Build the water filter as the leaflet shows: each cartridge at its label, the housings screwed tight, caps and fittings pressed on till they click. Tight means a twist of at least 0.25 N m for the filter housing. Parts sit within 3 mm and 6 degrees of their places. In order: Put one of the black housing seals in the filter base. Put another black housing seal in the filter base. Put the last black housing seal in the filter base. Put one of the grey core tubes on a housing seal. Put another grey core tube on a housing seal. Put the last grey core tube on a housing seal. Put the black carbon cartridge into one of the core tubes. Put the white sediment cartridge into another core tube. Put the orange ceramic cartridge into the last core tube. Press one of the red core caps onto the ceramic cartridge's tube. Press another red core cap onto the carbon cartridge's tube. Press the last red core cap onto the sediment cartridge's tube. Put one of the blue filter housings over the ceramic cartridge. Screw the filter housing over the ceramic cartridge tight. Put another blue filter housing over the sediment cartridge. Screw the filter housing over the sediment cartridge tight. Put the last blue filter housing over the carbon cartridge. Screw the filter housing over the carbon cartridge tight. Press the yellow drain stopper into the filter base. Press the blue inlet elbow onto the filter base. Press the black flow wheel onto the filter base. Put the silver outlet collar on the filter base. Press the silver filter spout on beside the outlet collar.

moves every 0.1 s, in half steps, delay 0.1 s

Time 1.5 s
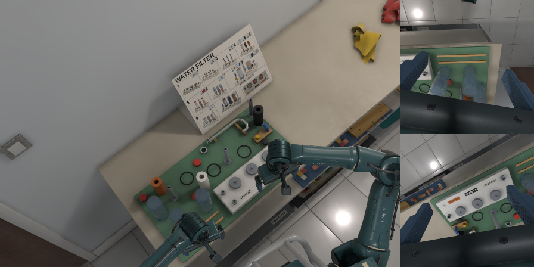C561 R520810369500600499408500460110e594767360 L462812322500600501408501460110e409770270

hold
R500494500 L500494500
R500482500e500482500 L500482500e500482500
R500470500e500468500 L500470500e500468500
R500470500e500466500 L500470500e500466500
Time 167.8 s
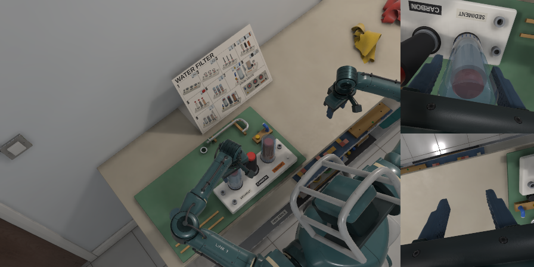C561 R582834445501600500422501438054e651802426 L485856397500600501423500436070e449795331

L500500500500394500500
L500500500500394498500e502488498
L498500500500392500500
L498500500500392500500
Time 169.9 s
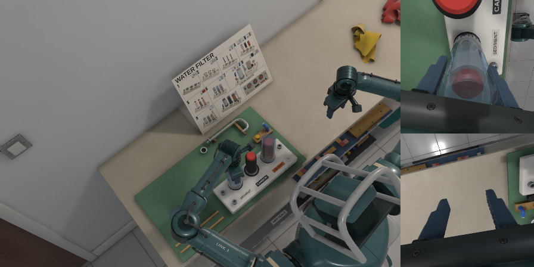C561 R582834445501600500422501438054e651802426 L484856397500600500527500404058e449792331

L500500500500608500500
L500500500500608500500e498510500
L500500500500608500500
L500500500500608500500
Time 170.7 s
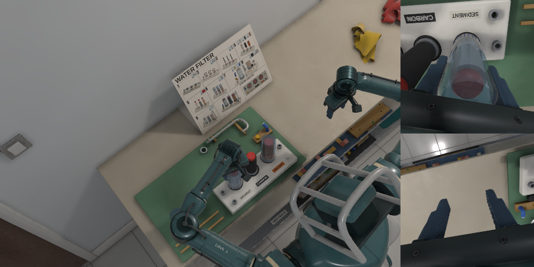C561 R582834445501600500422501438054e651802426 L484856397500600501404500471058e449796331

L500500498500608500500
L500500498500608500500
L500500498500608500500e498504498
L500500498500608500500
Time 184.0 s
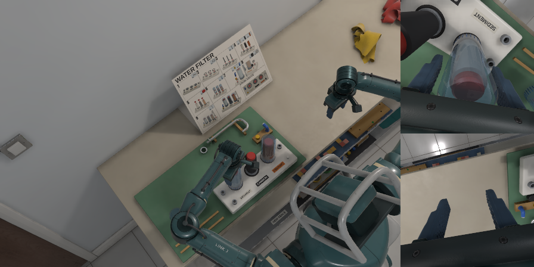C561 R582834445501600500422501438054e651802426 L485857397500600501453501412071e449795331

hold
L500500500500502500460
L500500500500502500460
L500500500500500500460
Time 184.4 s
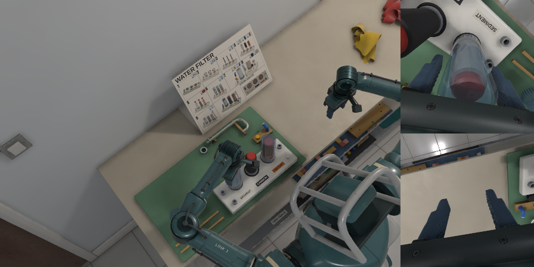C561 R582834445501600500422501438054e651802426 L484857397500600501455501411066e449795331

L500500500500500500460
L500500500500506500490
L500500500500536500490e500494498
L500500500500570500490
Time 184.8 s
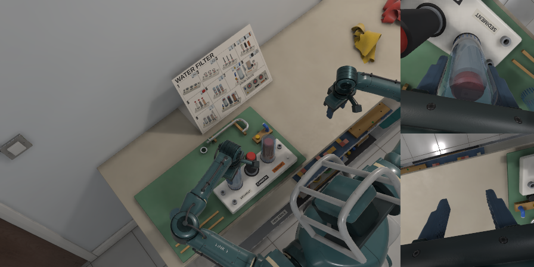C561 R582834445501600500422501438054e651802426 L484857397500600501453501412057e449796331

L500500500500590500500
L500500500500594500500
L500500500500594500500
L500500500500592500500e498504498
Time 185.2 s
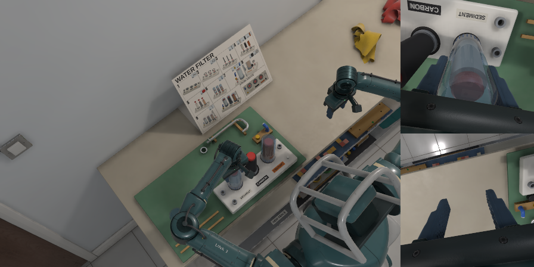C561 R582834445501600500422501438054e651802426 L484857397500600501413500451057e448796331

L500500500500594500500
L500500500500594500500
L500500500500594500500e498506498
L500500500500586500500
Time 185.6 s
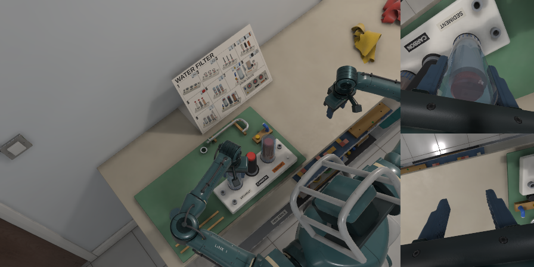C561 R582834445501600500422501438054e651802426 L484857397500600501401500516057e448798331

L502500500500556500500
hold
hold
hold
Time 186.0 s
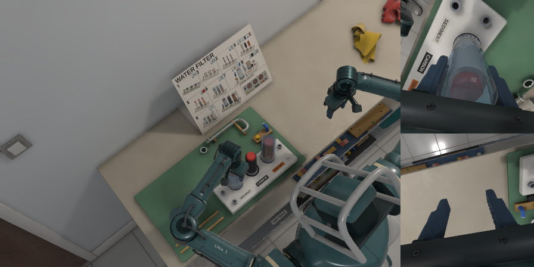C561 R582834445501600500422501438054e651802426 L484857397500600501414500552057e448799331

L502500500500506500513
hold
hold
hold
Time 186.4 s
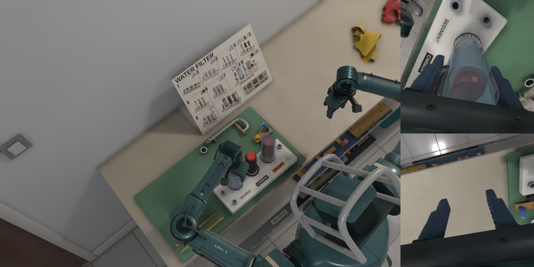C561 R582834445501600500422501438054e651802426 L485857397500600501415500553070e448799331

L498488498
L498466500500498500500
L498438500500496500500e502466494
L496414498500494500500e504454492
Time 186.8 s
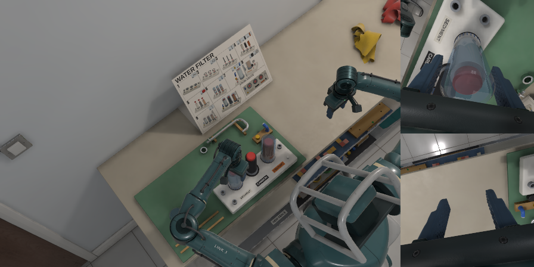C561 R582834445501600500422501438054e651802426 L484853397500600501415500553070e448797330

L486412492500490500500e500456482
L470434480500482500500
L454466467500474500500
L442492459500468500500
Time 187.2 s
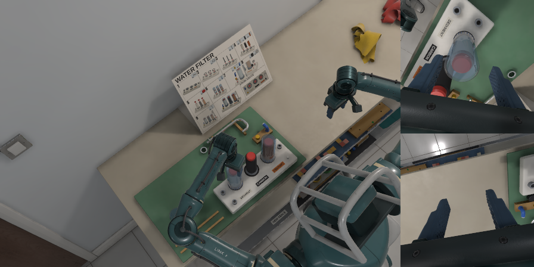C561 R582834445501600500422501438054e651802426 L480837394500600501411499545070e448789327

L435508453500464500500
L431514449500464500500
L427516447500464500500e477510430
L427518447498464500500e481508430
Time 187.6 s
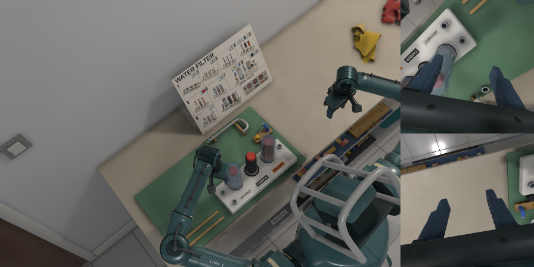C561 R582834445501600500422501438054e651802426 L467838384500600502402500521070e443791314

L427516449498462500500e485510432
L427516449500462500500e489514436
L427516447500464500500e491516434
L427516447500464500500e495514438
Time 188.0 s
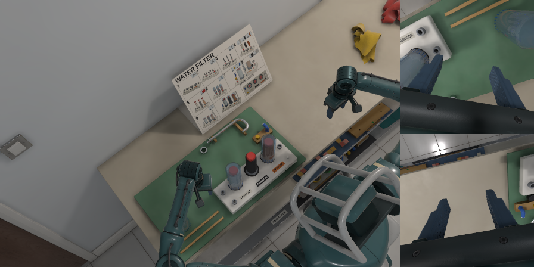C561 R582834445501600500422501438054e651802426 L451842373500600502400500494070e439793300

L429516447498464500500e497514444
L429516447498464500500e499516448
L437514453500468500500e501512456
L448512463500474500500e502508466
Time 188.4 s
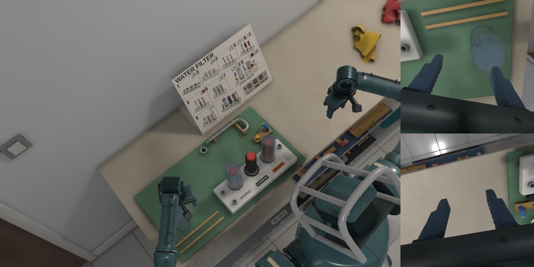C561 R582834445501600500422501438054e651801426 L437845362500600501405501469070e438796288

L468506478500484502500
L486502492
hold
L500500500
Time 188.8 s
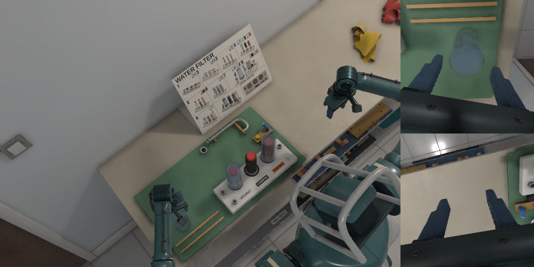C561 R582834445501600500422501438054e651802426 L431846358500600501409500459070e439797283

hold
L500512500
L500532502
L500554500
L500570500
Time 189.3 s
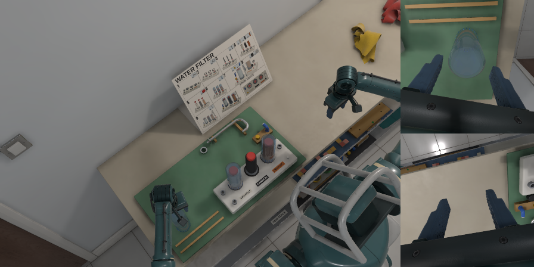C561 R582834445501600500422501438054e651802426 L431849358500600501409500460070e439798283

L500572500
L500562502
L500540502
L502518500
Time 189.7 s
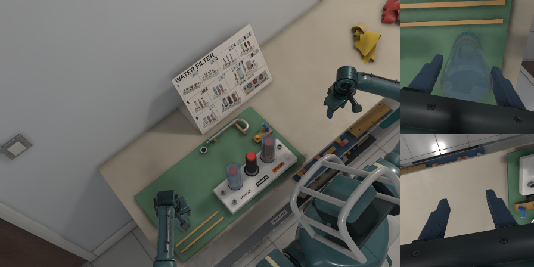C561 R582834445501600500422501438054e651802426 L431863358500600501409500459070e438803283

hold
hold
hold
L500500500500500498460
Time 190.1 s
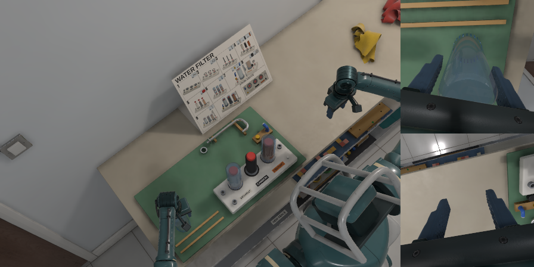C561 R582834445501600500422501438054e651802426 L431865358499600501409500459070e438804283

L500500500500500498460
L500500500500500500460
L500500500500500500490
L500500500500500500490
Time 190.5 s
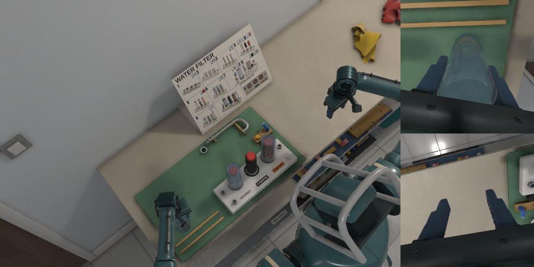C561 R582834445501600500422501438054e651802426 L431865358500600501409500459057e438804283

L500500500500500500490
L500486500500496500500
L500460502500492500500e502478498
L504428506500486500500e502468502
L512402510500476500500
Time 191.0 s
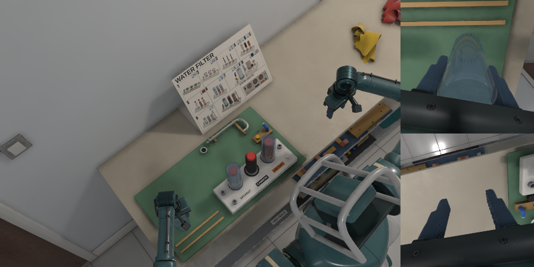C561 R582834445501600500422501438054e651802427 L431862358500600501410501457057e438802283

L522392518500470500500
L536394526500470500500
L544408533498470500500
L546426535498466500500
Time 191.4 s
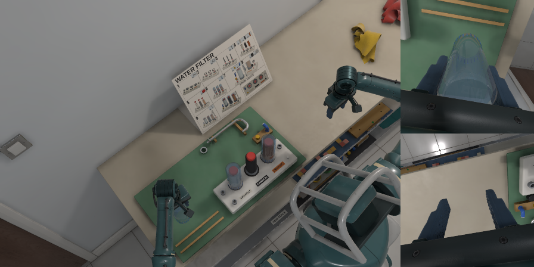C561 R582834445501600500422501438054e651802426 L435841362500600502419501441057e439795286

L548442537500462500500
L552452539500462500500e509464542
L561454545500462500500
L573452555500462500500
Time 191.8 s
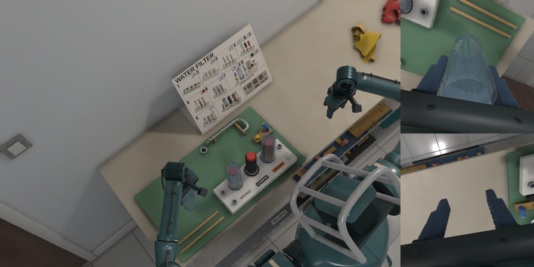C561 R582834445501600500422501438054e651802426 L445828369500600501437500422057e440788295

L583452561500462500500
L585452563502462500500
L585452563502462500500e535456572
L585452563500462500500e545450573
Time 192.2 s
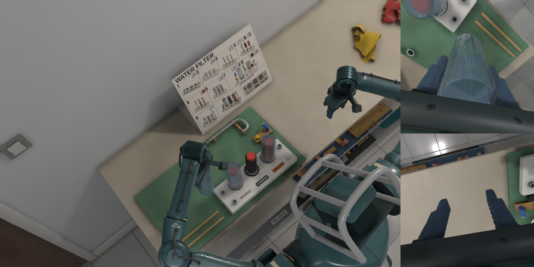C561 R582834445501600500422501438054e651802427 L462818381500600500461500408057e444780310

L587452563500462500500
L587454563500464500500
L581456559502464498500
L573464553502462500500
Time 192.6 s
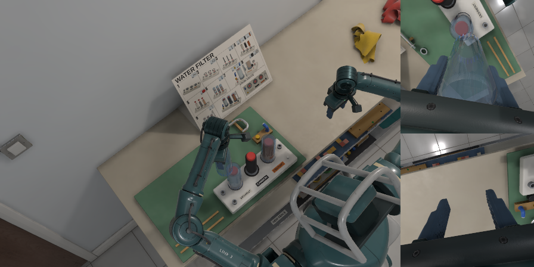C561 R582834445501600500422501438054e651802426 L480808394500600500487500401057e455771326

L563476547502460500500
L556490541500460500500e550480541
L550518537500462498500
L548554535500462500500
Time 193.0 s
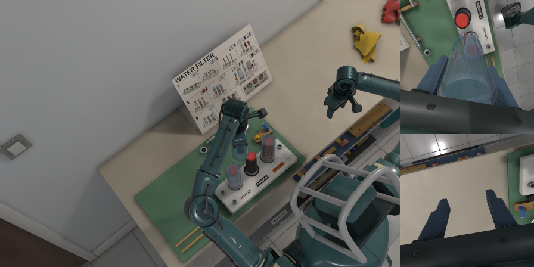C561 R582834445501600500422501438054e651802426 L494803404500600500515500401057e466766337

L538576526500466500500
L522574514500474500500
L508550504502484500500
L500524498
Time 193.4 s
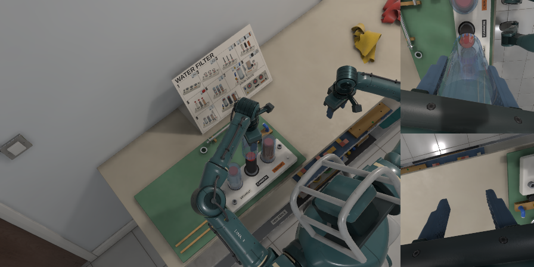C561 R582834445501600500422501438054e651802426 L501816410500600500538500408057e469770343

hold
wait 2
L500498500
L500502500
L500520502500496500500
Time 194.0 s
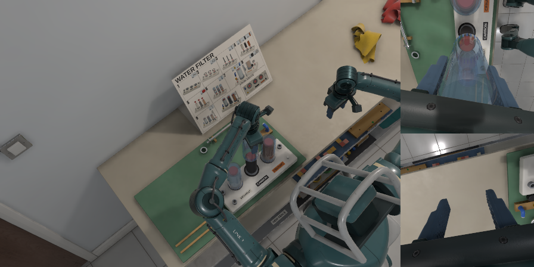C561 R582834445501600500422501438054e651802426 L501819410500600501541500409057e468771342

L502544504500490500500e496510504
L502570504500482500500e492520506
L500590500500476500500e488530508
L500600498500474500500e488536510
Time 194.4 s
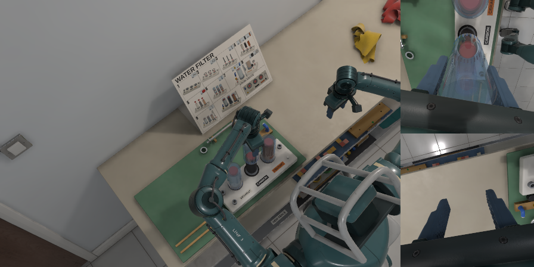C561 R582834445501600500422501438054e651802426 L502830410500600501549500413057e467773343

L500598498500474500500e490536512
L502582500500478500500e494530510
L500566500500484498500e496524508
L500546500500492500500e498520506
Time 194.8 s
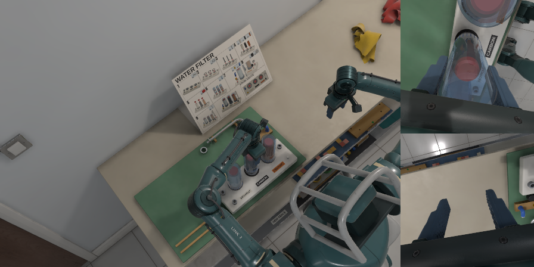C561 R582834445501600500422501438054e651802426 L502849410500600500563500423057e465780346

L500530498e498514504
L502514498
L500504500500506500500
L500502500500542498500
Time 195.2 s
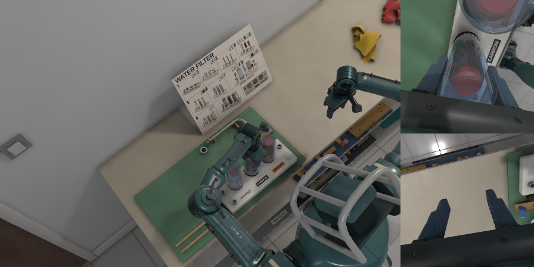C561 R582834445501600500422501438054e651802426 L502854410500600501565500424057e465783347

L500502500500582498500
L500502500500604498500e494516502
L500502500500608498500
L500502500500610498500
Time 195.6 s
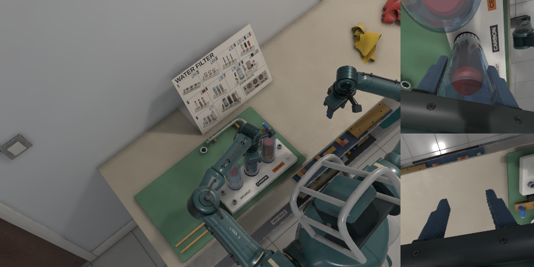C561 R582834445501600500422501438054e651802426 L502854410500600501514501401057e464786347

L500502500498608498500
L500504500498608498500e496516502
L500504500498608498500
L500504500498608500500
